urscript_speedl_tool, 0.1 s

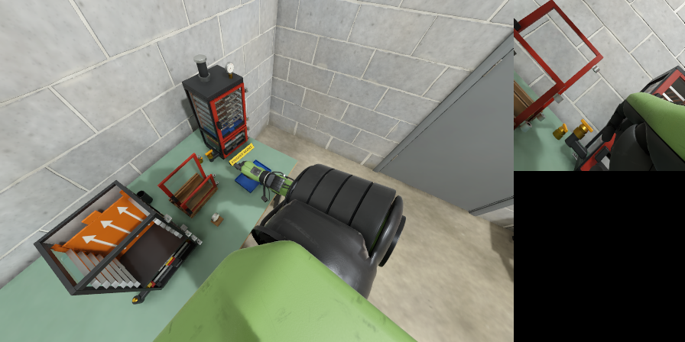R -79 702 465, -49 71 51, -69 -67 28, 20, tips 17 23 107, 17 72 108, 6 44 74, -10 40 66. Base. Head -49 57. Camera 1521, 0 83 55, 100 0 0

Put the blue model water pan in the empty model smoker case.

speedl(in_tool([-0.056, -0.142, 0.028, 0.97, -0.20, 0.03]), a=5)
rq_move(202)
set_thumb([0.000, 0.000, 0.000])
set_index([0.000, 0.000, 0.000])
set_middle([0.000, 0.000, 0.000])
set_ring([0.000, 0.000, 0.000])
set_base([0.000, 0.000, 0.00])
set_head([0.00, 0.00])
